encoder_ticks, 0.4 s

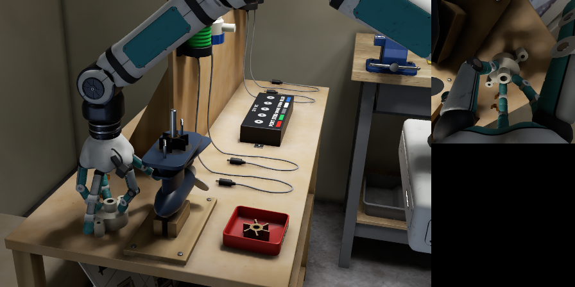R joints -3 53 77 0 51 16, 702 37 47, 0 -1 -100, 98 -22 0, 36, tips 0 -25 147, 113 -37 129, 16 21 147, -16 22 147, -113 -37 129. Torso joints 697. Base. Camera 278 882 606, 22 -88 -42, -97 -25 2
2010,2649,2919,2044,2625,2234,36,0,-25,147,113,-37,129,16,21,147,-16,22,147,-113,-37,129,697,0,0,2048

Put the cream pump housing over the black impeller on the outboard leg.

2010,2651,2917,2044,2623,2233,20,0,-17,147,113,-36,129,9,13,146,-11,16,147,-113,-37,129,697,0,0,2048
